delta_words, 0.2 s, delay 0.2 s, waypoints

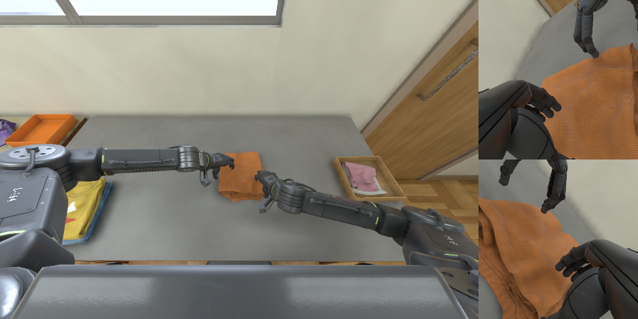R 87 572 273, -5 99 13, -36 -14 92, 64, tips 13 1 104, 18 77 105, 3 78 105, -11 77 103, -23 79 90. L -61 557 333, 5 100 5, -79 7 -61, 64, tips 13 -1 104, 18 -78 105, 3 -77 105, -11 -78 103, -23 -76 91. Base. Head 0 54. Camera 1406, 0 82 58, 100 0 0

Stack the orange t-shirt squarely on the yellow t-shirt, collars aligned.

R down 1 tipaway 0t500500500i500500500m500500500r500499500l500501500 L down 4 near 25 tipaway 1 ccw 14 tipright 1t500500500i500500500m500500500r500500500l500498499 B500500500
